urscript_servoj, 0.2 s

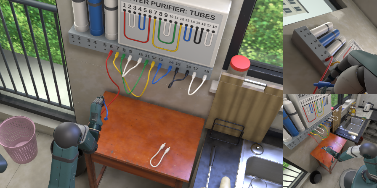R joints -9 23 137 -94 -8, 604 95 271, 97 7 -23, 22 15 96, 2, tips 16 33 124, 16 57 125, 7 45 63. Torso joints 513. Base. Camera -333 -455 1649, 59 22 -78, 40 -91 4
servoj([-0.1534, 0.4061, 2.3901, -1.6332, -0.1383])
rq_move(249)
set_thumb([0.016, 0.033, 0.124])
set_index([0.016, 0.057, 0.125])
set_middle([0.007, 0.045, 0.063])
set_torso([0.513])
set_base([0.000, 0.000, 0.0000])

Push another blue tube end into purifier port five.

servoj([-0.2445, 0.4492, 2.2978, -1.7360, -0.4067])
rq_move(255)
set_thumb([0.018, 0.058, 0.115])
set_index([0.020, 0.034, 0.115])
set_middle([0.006, 0.045, 0.063])
set_base([0.000, 0.000, -0.0002])
